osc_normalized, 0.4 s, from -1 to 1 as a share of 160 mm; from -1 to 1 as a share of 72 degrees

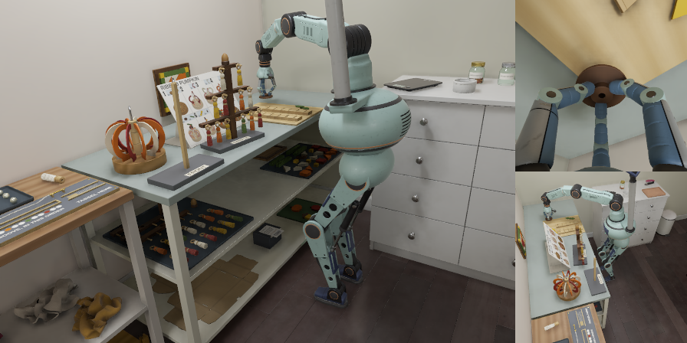R 603 -361 834, 7 -5 -100, 93 36 4, 24, tips 0 -18 146, 18 10 146, -19 11 146. Base. Camera -584 1380 1283, 54 -74 -40, -82 -57 -7

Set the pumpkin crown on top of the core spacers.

[-0.233, -0.014, 0.458, 0.002, 0.006, 0.001, 0.86, 0.000, 0.000, 0.000, 0.000, 0.000, 0.000, 0.000, 0.000, 0.000, 0.000, 0.000, 0.000]
